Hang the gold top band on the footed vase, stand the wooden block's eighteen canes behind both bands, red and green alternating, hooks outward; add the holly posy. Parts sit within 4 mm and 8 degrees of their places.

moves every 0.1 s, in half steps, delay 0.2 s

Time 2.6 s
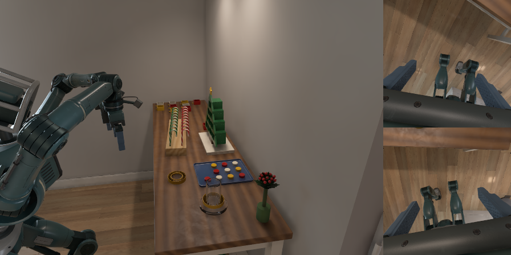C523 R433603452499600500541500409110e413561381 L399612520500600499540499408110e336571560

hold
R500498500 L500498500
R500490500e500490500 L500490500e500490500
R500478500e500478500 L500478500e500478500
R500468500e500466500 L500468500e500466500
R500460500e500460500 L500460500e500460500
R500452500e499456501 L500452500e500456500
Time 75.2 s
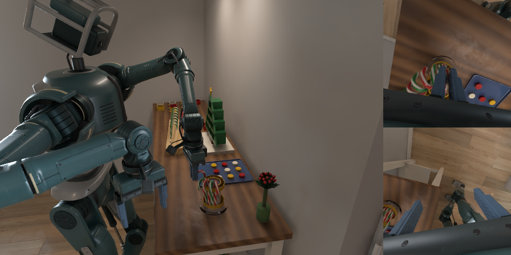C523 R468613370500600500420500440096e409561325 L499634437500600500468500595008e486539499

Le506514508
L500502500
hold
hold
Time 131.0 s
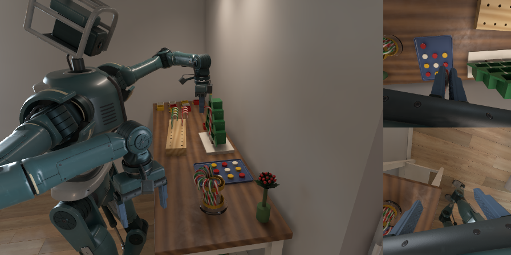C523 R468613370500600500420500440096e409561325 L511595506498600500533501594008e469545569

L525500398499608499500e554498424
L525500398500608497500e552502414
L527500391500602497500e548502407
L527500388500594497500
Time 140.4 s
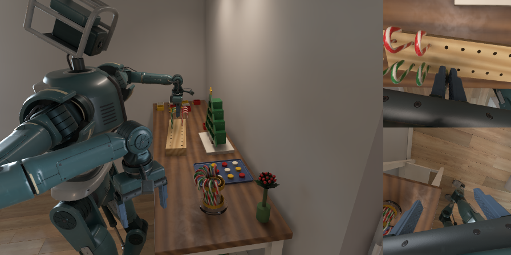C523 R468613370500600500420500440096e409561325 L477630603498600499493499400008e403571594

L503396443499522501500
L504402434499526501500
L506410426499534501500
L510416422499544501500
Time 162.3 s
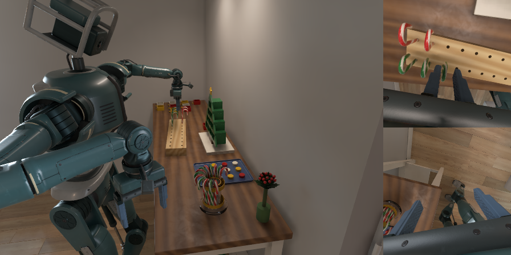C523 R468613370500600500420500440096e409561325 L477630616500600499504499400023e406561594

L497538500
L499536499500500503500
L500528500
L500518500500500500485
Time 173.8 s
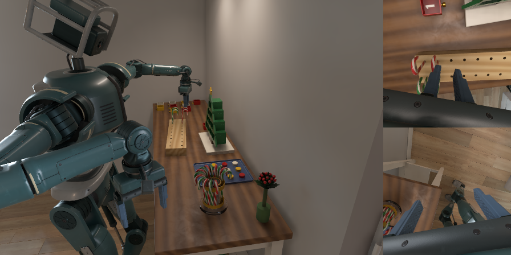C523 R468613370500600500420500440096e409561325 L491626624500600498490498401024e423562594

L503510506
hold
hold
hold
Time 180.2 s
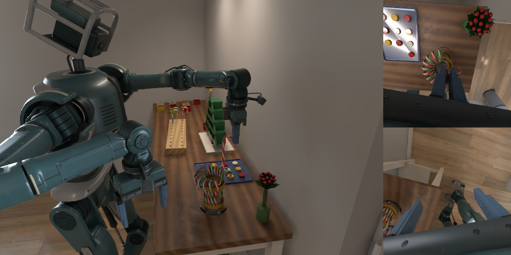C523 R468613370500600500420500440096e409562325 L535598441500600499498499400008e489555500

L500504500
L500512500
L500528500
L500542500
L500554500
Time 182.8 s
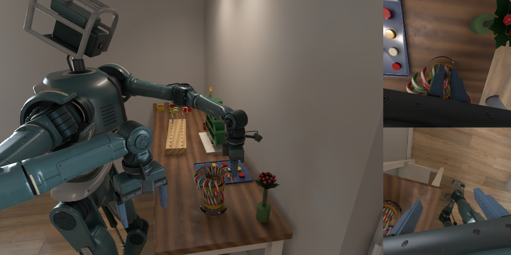C523 R468613370500600500420500440096e409562325 L536629442500600499501499400012e490571503

L469472579499424501500
L459490598499404501500
L455500608499394501500
L453504609499392501503
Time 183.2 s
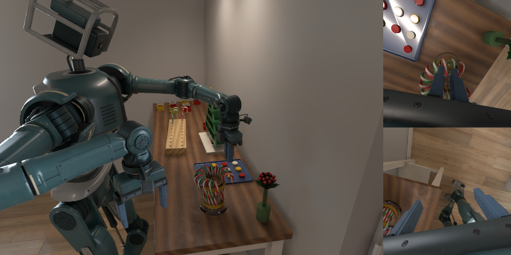C523 R468613370500600500420500440096e409562325 L530622457501600499548499412012e491569523

L453504612499390501500
L453502612499390501500
L453502612500390503500
L455504610500390503500
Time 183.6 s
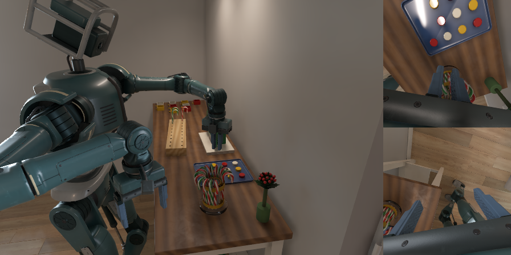C523 R468613370500600500420500440096e409562325 L521622480501600498596498471015e485571548

L455504610500390503500
L453504609499390501500
L453502609499390501500
L455502610500390503503
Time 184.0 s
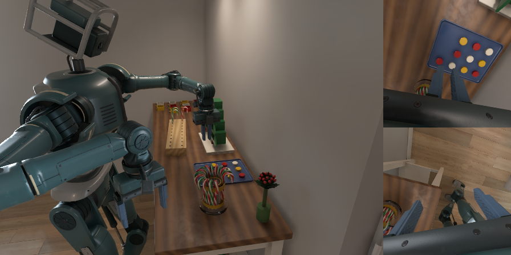C523 R468613370500600500420500440096e409562325 L512623503501600498588500547015e471572568

L455502610500392503500
L455502610501392501500
L456502609501392501500
L462500609501392501500
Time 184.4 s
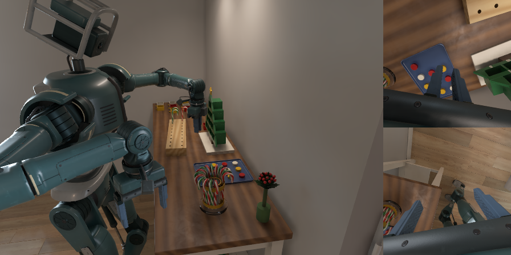C523 R468613370500600500420500440096e409562325 L502623526501600499529501596018e453570584

L466500608499392501500
L470502609499390501500
L472502610501390501500
L470502609501392501503
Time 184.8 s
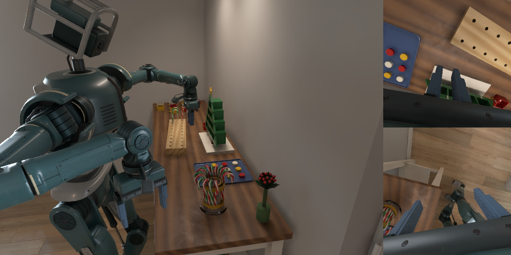C523 R468613370500600500420500440096e409562325 L495624549500600498453502588018e433566592

L472502608501392501500
L473502609501392501500
L473502609500392500500
L472500610500392500500
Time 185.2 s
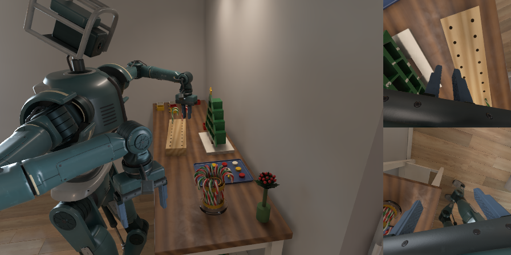C523 R468613370500600500420500440096e409562325 L490624572500600499404500529021e418561595

L470500609501392501500
L472502608501392501503
L473502606501392501500
L473502609501392501500
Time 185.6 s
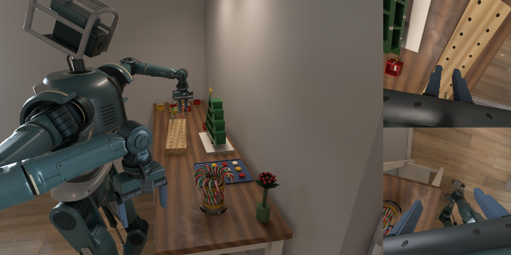C523 R468613370500600500420500440096e409562325 L484624594500600498412499453024e410557595

L472502608501392501500e493504501
L472502605503396500500
L479508589503412500500
L482516569501432501500
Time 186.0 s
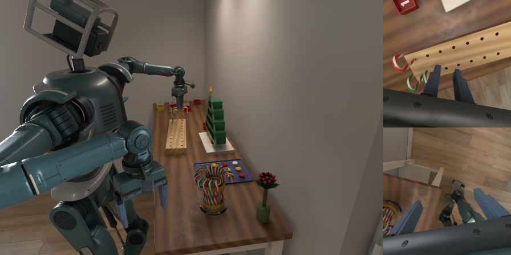C523 R468613370500600500420500440096e409561325 L479624617500600498470499405024e408557594

L490518541500458500500
L496514518501480499500
L499508504
hold
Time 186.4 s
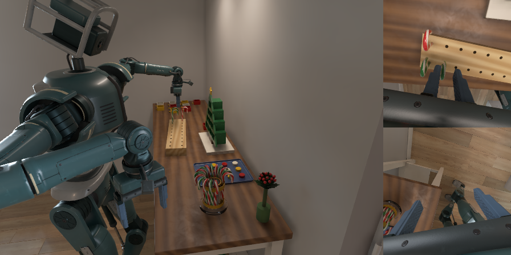C523 R468613370500600500420500440096e409561325 L477628627501600498504498400024e410558595

hold
L500506500500500503500
L499514501
L499526501500500503500
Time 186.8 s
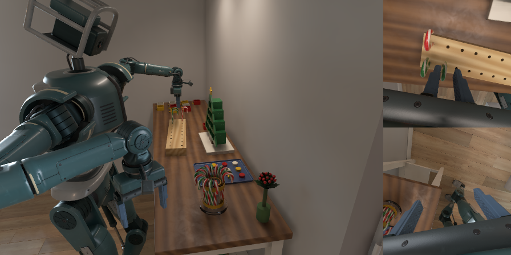C523 R468613370500600500420500440096e409561325 L476628627500600499505499400024e410558595

L499534501500502503500
L500538500500502503500
L499538501500500503500
L499530501
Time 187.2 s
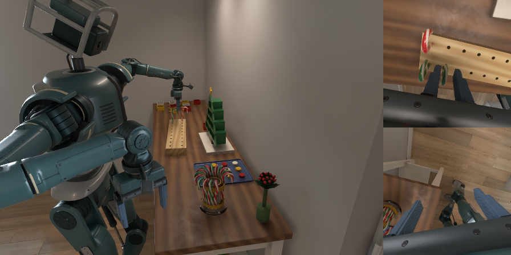C523 R468613370500600500420500440096e409561325 L476635627498600499504499400024e413559595

L500518500500500500484
L500508500
hold
hold
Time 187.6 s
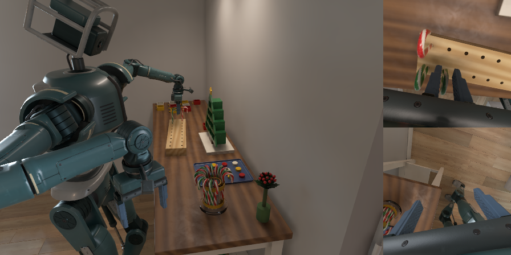C523 R468613370500600500420500440096e409561325 L476639628497600499504499400012e414560595

L500498500
L500490500
L500478500500500500497
L500452497
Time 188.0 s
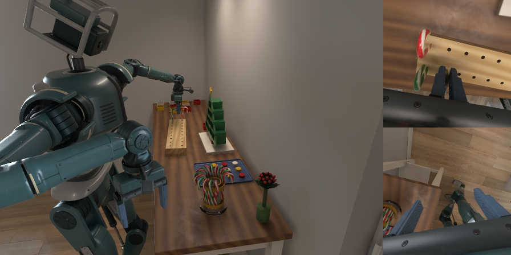C523 R468613370500600500420500440096e409561325 L476639628497600499504499400008e414560595

L500428492
L501404476
L504392456e470494499
L506390438
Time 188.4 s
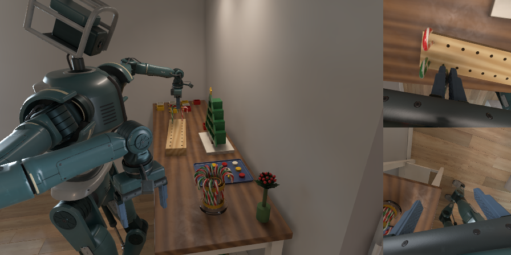C523 R468613370500600500420500440096e409561325 L476625625498600499504499400008e410557595

L506394424
L508404415500510500500
L513418411499526501500
L521446408497554500500
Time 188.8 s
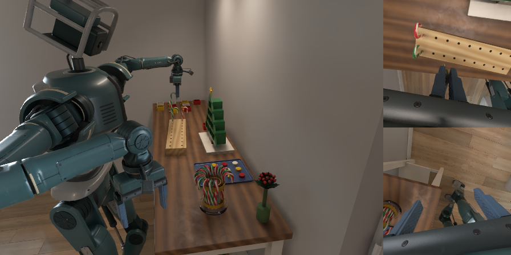C523 R468613370500600500420500440096e409561325 L477603611498600499502499400008e405556594

L527472405496580501500
L532490402496600501500
L534498404496608501500
L535502402496610499500
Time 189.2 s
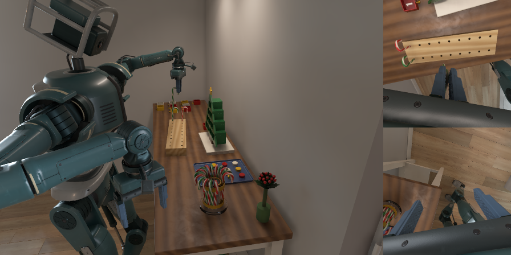C523 R468613370500600500420500440096e409561325 L482595591497600500452498413008e410557595

L535502402496610499500
L535500402496610499500
L534500404496610501500
L534502404497610500500
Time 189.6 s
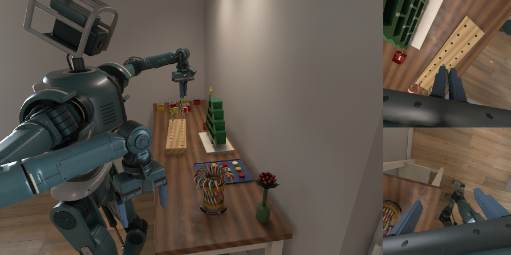C523 R468613370500600500420500440096e409561325 L489595571498600499404498474008e421560594

L534502404497610500500
L534500404497610500500
L534500404497610500500
L535500402496610499500e585512466
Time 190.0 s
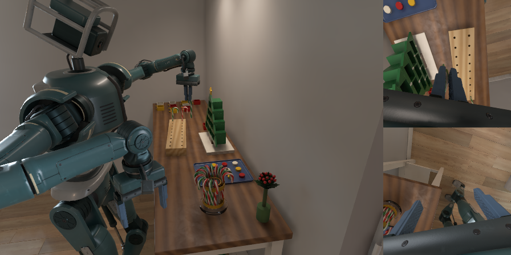C523 R468613370500600500420500440096e409561325 L495595551498600500414498550008e437564591

L535500402496610499500e578498465
L535500405497610497500e576482460
L534500404499610499500e573474457
L534500404499610499500e572480450
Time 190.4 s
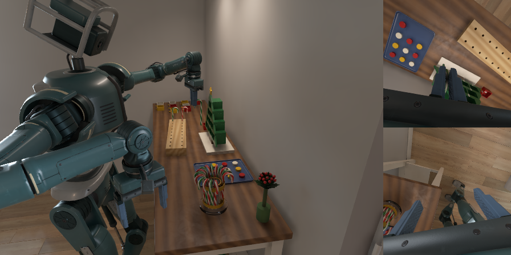C523 R468613370500600500420500440096e409561325 L502595530499600499476501597008e454564583

Re501492501 L535498402497610497500e569474445
L535502405497610497500e564480442
L534500404500610497500e565488432
L534500404500610497500e562490426
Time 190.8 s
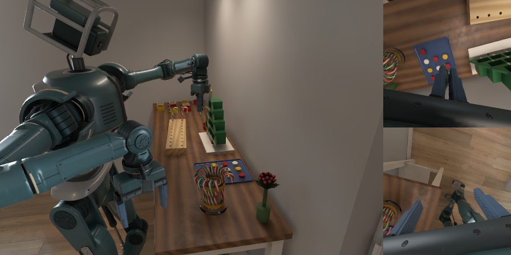C523 R468613370500600500420500440096e409561325 L509595510500600499552501586008e469559572

L534500404499610499500e555480425
L534500404499610499500e549480422
L534500404501612499500
L534500404501612499500
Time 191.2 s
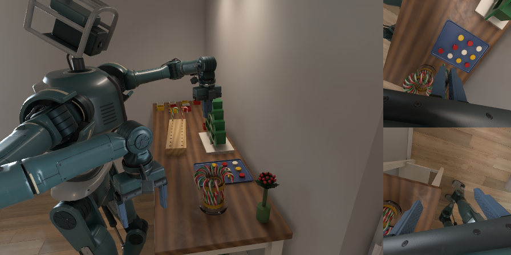C523 R468613370500600500420500440096e409561325 L516595490500600499597500523008e481556556

L534500404500610500500
L534500404499610499500
L534500404499612499500
L534500404501612499500
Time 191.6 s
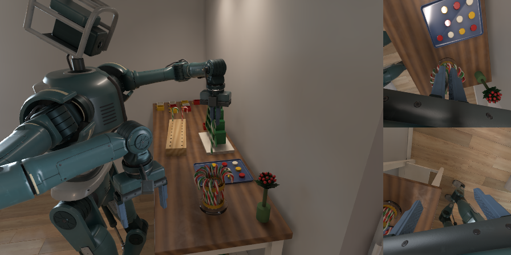C523 R468613370500600500420500440096e409561325 L523595470500600499585500447008e489555536

L534500404501610499500
L534500404500610500500
L532500408500608500500
L528504418499596499500
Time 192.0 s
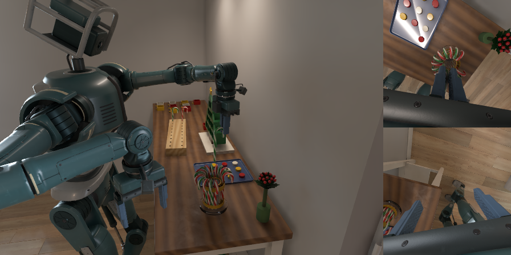C523 R468613370500600500420500440096e409561325 L529595449500600499522499402008e491554513

L523510435500576497500
L516514462500546497500
L508514483500522500500
L504508496500508500500
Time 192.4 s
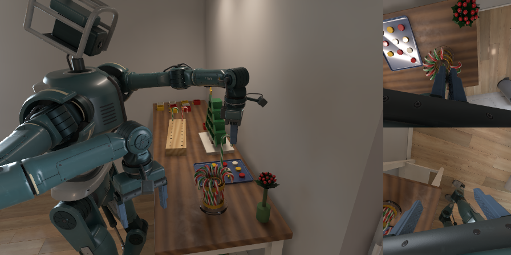C523 R468613370500600500420500440096e409561325 L534597436500600499468499405008e488553495

hold
L500500500
hold
hold
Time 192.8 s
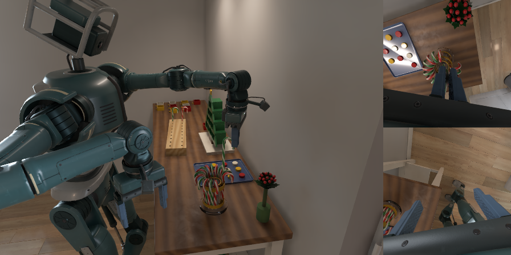C523 R468613370500600500420500440096e409561325 L534598435500600499464499407008e487554493

L500506500
L500514500
L500528500499500501500
L500540500
L500552500500498503500
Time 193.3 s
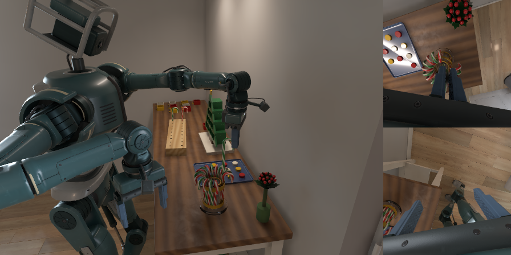C523 R468613370500600500420500440096e409561325 L534600435500600499464499407008e488555494

L500558500
L500562500
L501564501
L501568501
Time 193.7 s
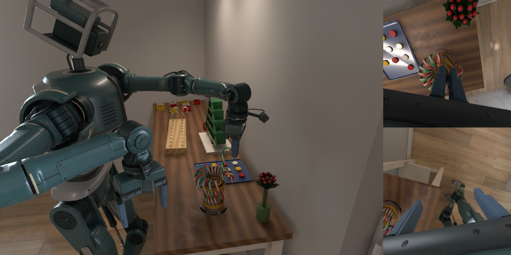C523 R468613370500600500420500440096e409561325 L534611435499600499465498406008e488561494

L501572501500502500500
L501572501
L501566501
L499552501
